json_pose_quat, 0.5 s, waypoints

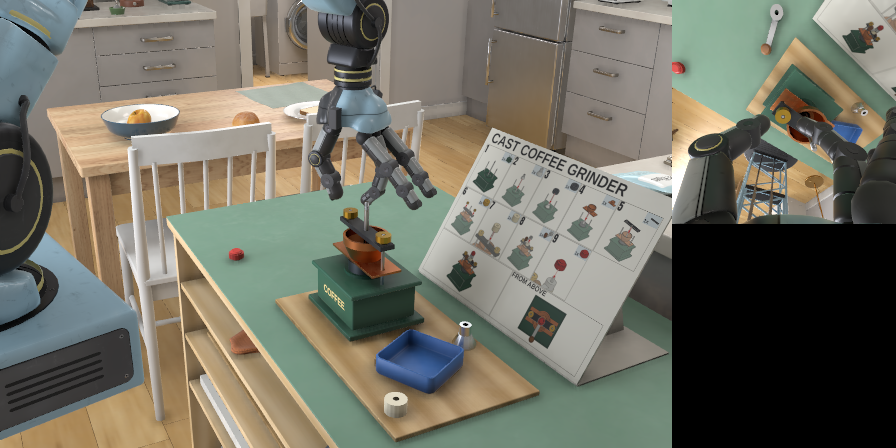R 703 210 995, 0 -1 -100, 37 -93 1, 35, tips 0 -30 176, 30 125 157, 0 28 178, -30 125 157. Camera -69 -703 1445, 58 71 -39, 78 -63 0
{"arm": {"position": [0.703, 0.210, 0.995], "rotation": [0.004, 0.982, 0.189, -0.002], "gripper": 0.035, "thumb": [0.000, -0.030, 0.176], "index": [0.030, 0.125, 0.157], "middle": [0.000, 0.028, 0.178], "ring": [-0.030, 0.125, 0.157]}}

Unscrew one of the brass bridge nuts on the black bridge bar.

{"arm": {"position": [0.702, 0.210, 0.979], "rotation": [0.003, 0.982, 0.189, -0.001], "gripper": 0.031, "thumb": [0.000, -0.027, 0.176], "index": [0.030, 0.124, 0.156], "middle": [0.000, 0.024, 0.178], "ring": [-0.030, 0.124, 0.157]}}
